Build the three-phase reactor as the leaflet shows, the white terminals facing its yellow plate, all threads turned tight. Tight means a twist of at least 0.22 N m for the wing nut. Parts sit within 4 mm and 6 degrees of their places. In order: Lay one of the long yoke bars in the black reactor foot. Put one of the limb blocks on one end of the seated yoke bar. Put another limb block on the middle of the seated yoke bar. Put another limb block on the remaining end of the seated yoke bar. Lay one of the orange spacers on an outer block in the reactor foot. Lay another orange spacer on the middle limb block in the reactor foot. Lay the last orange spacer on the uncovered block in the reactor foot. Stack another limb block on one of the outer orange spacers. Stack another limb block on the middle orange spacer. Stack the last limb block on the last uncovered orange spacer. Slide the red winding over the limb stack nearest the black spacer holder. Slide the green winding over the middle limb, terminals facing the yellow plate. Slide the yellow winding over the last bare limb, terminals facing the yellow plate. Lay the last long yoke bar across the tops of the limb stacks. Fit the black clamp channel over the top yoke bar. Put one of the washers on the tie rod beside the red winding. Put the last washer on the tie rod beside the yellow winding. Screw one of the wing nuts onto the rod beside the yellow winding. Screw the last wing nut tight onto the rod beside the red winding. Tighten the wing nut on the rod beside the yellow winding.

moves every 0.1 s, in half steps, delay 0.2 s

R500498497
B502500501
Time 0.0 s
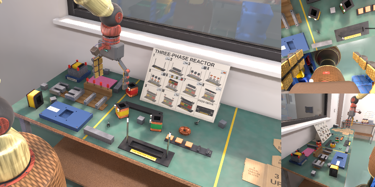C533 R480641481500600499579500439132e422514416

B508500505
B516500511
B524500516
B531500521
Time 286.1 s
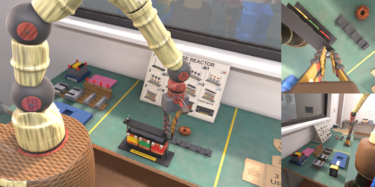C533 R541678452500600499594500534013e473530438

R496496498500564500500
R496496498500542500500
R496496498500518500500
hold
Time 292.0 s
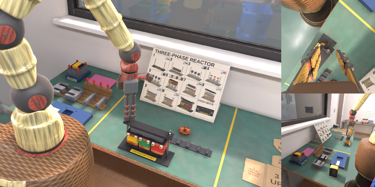C533 R498672473500600500477500597046e444520439

hold
R498508497
R498520497
R499526498500502500500
R500524497
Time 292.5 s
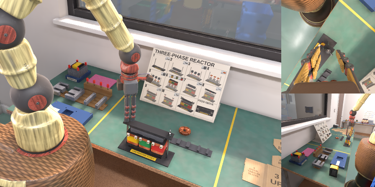C533 R498673473500600500477500597046e444520439

R498514497
hold
hold
hold
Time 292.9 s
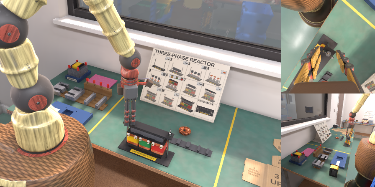C533 R498678473500600500478500598046e448522442

R500498500500494500460
R502498499500488500460
R499498498500486500460
R499496498500490500500
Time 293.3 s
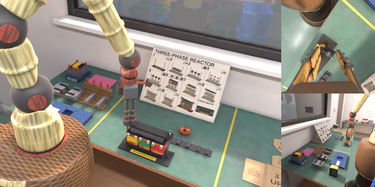C533 R498678473500600500475500597046e448522442

R499496498500508500460
R499498498500530500461
R498498497500554500500
R500498500502574499500
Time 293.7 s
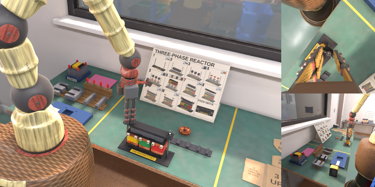C533 R498678473500600500476500597028e448522442

R501498502502586499500
R500496500500582500500
R498496497500552500500
R498496497500522500500
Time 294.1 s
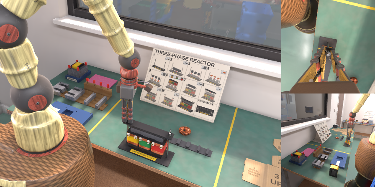C533 R498678473500600500527499596014e448522442

hold
hold
R499496498498526501500
R499496498500554503500
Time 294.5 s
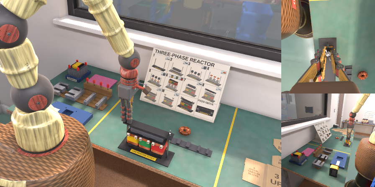C533 R498678473501600501543499591013e448522442

R499496498501566502500
R499496498501564502500
R499496498500542500500
hold
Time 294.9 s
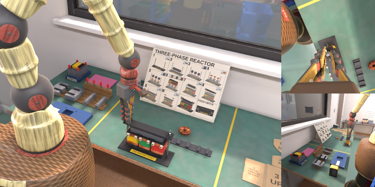C533 R498678473501600500571499570013e448522442

hold
hold
R499496498501528502500
R499496498501554502500
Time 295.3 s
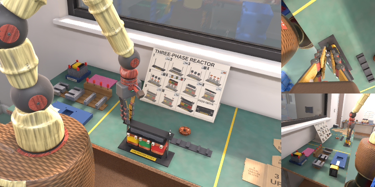C533 R498678473501600500580499561013e448522442

R499496498501566502500
R499496498501562502500
R499496498501542502500
hold
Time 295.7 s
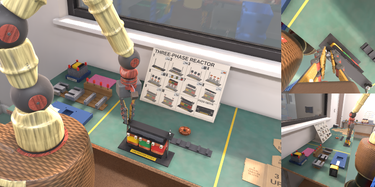C533 R498678473501600500596499529013e448522442

hold
hold
R499496498501528502500
R499496498501554502500
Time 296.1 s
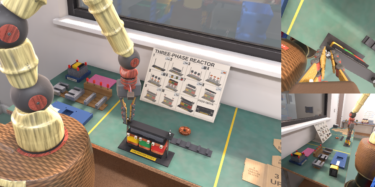C533 R498678473501600500599499517013e448522442

R499496498501566502500
R499496498501564502500
R499496498501542502500
hold
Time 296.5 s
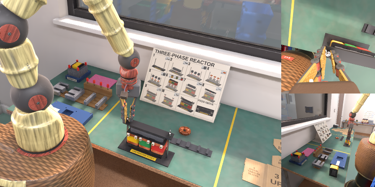C533 R498678473501600499598499481013e448522442

hold
hold
R500496497501528502500
R500496497501556502500
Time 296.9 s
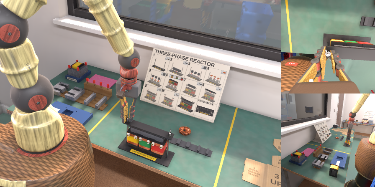C533 R498678473501600499595499469013e448522442

R500496497503568500500
R500496497503564500500
R500496497503542500500
hold
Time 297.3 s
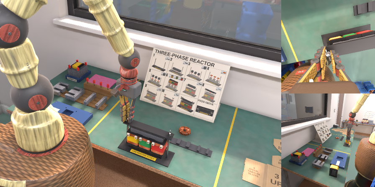C533 R498678473501600499579499438014e448522442

hold
R503496498
R503496498501508502500
R503496498501516502500
R503496498501524502500
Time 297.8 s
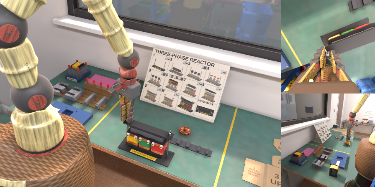C533 R497678473501600499572499430015e448522442

R503496498501520502500
hold
hold
R502496496501508502523
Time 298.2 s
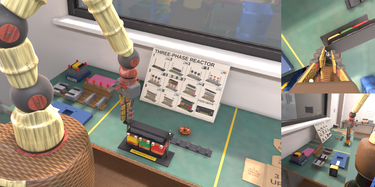C533 R497678473501600499566499425017e448522442

hold
hold
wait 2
R500498497
hold
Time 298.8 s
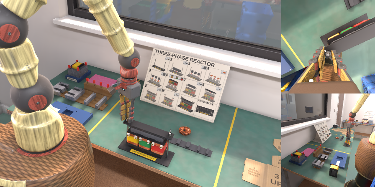C533 R498678473500600500565500424023e448522442

hold
hold
hold
hold
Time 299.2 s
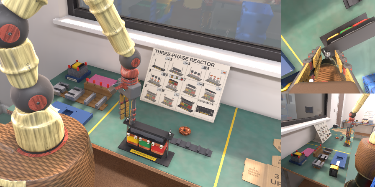C533 R498678473500600500563500423040e449522442

R499486498
R499472498500500500510
R499446498
R498426497500500500540
R499410498500500500540
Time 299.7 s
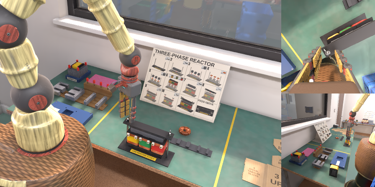C533 R498674472500600500563500423040e447521441

R497408500500500500540
R497410500500500500540
R499418498500500500540
R499438498498500501540
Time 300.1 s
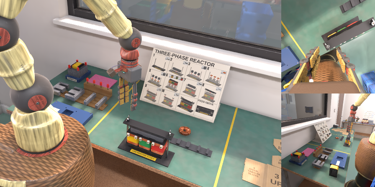C533 R498656473501600500563500423054e435516433

R500460500498500501540
R500482500498500501540
R500492497500500500540
R499498496500500500538
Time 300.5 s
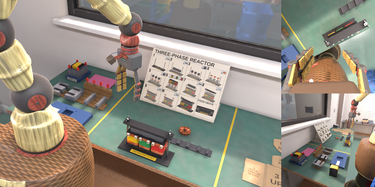C533 R498645473501600500563499423089e427513429

Re496516498
hold
Re499510498
hold
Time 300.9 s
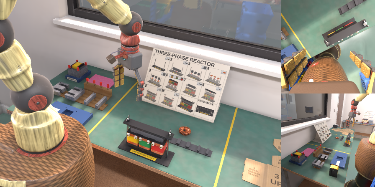C533 R498645472500600499563499423124e427514428

hold
hold
hold
hold
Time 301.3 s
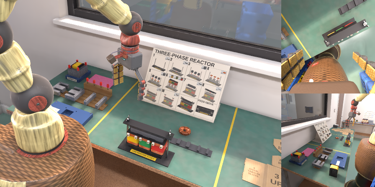C533 R498645473500600499563499423132e426515428

hold
hold
hold
hold
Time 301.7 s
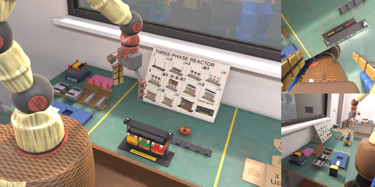C533 R498645472500600499563499423132e426515428

hold
hold
hold
hold
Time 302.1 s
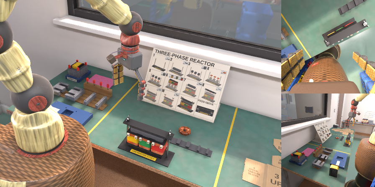C533 R498645472500600499563499423132e426515428

done
